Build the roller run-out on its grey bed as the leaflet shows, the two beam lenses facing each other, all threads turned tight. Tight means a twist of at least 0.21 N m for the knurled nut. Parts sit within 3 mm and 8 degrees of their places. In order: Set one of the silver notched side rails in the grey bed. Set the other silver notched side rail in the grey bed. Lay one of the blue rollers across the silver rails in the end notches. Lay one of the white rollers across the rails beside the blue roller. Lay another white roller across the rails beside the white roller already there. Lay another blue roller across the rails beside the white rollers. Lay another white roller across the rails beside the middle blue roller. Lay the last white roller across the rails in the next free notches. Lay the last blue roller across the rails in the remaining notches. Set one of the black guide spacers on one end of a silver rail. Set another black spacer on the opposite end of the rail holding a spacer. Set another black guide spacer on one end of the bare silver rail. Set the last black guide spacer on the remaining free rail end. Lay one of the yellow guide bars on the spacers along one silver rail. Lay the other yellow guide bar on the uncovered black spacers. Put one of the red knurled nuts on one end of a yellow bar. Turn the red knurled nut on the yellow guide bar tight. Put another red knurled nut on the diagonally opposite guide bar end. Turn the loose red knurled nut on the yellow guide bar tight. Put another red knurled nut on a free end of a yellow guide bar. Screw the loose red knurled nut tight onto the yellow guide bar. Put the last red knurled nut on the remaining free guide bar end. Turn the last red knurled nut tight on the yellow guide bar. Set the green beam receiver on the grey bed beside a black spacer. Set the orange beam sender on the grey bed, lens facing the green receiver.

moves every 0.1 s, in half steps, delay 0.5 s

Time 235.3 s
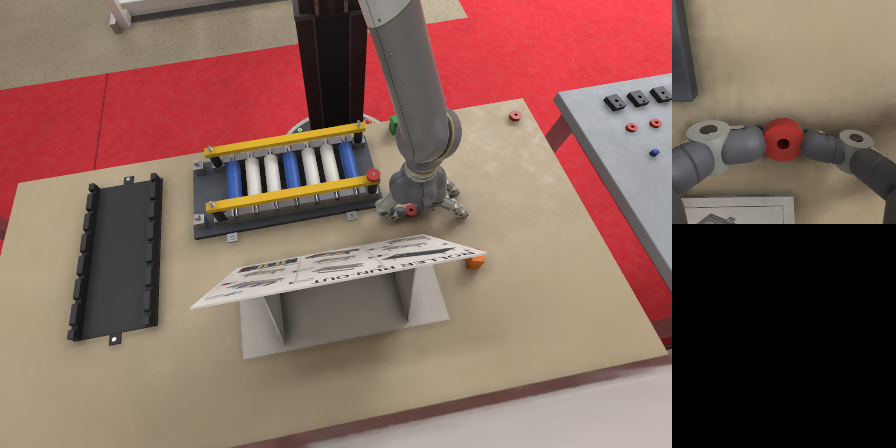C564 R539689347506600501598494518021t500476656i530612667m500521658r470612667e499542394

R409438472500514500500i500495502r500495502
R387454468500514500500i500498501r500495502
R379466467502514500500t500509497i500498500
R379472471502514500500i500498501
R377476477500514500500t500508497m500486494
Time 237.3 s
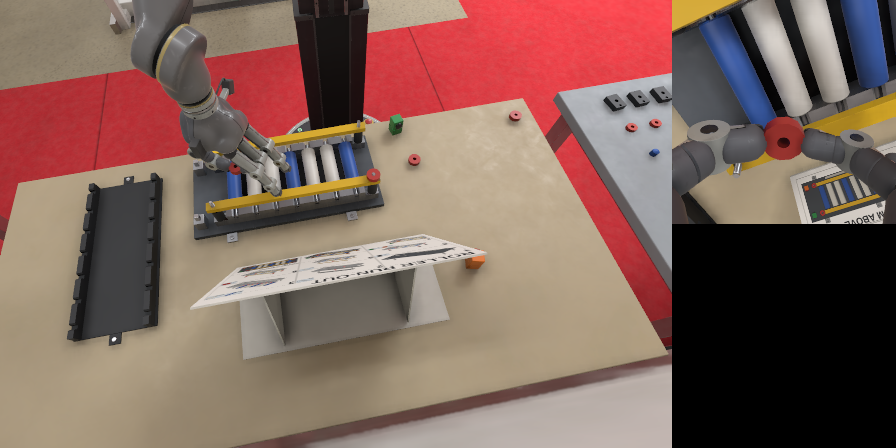C564 R442655358506600498597494475022t500476657i530595677m500521659r470595676e451517428

R496510504500502502500
hold
hold
R502504498502500500500
R502510498504500500500
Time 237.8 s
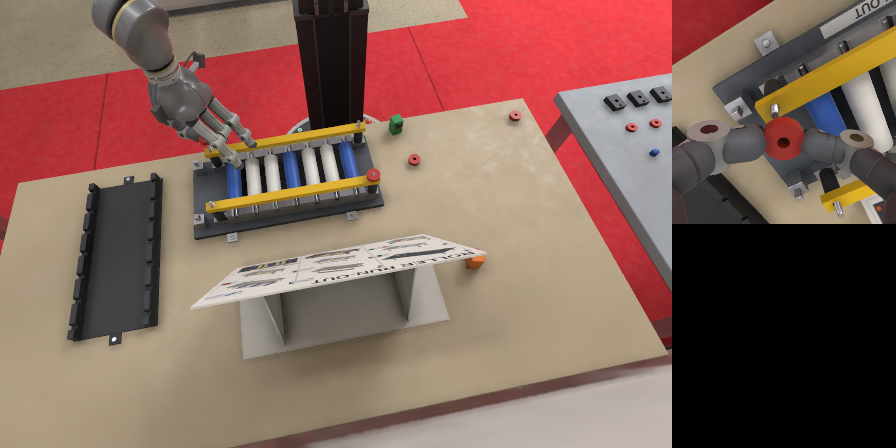C564 R424659377506600497593494464022t500476657i530595677m500521659r470595676e443515438

R500512498504500500500
R500510498
R500510500
R500510500
hold
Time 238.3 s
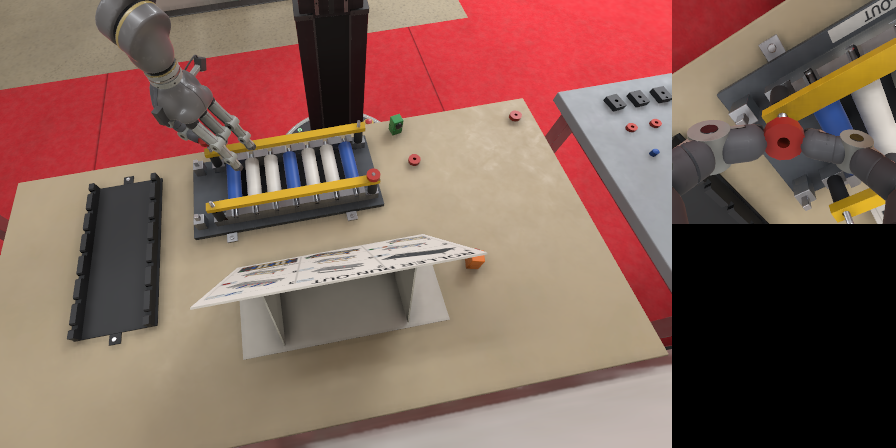C564 R423661377505600498593495463022t500476657i530595677m500521659r470594676e443516437

hold
hold
R500502500t500507497m500489495
R500506500t500506498m500491496
R500508500t500505498m500492497
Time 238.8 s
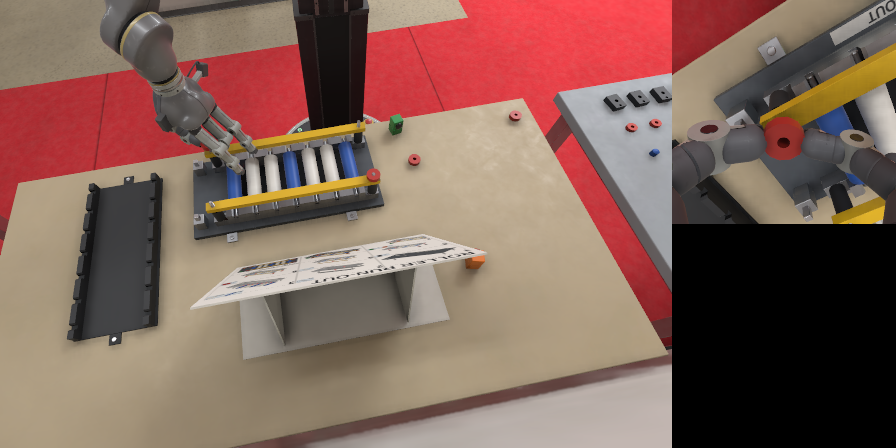C564 R423664377505600500593495463022t500476657i530595677m500521659r470594676e442518435

R500508500500508500500
R500504500500546500500m500492497
R500500498500584500500t500504499m500493497
R500500498500602500500
R498500498500606500500t500504498
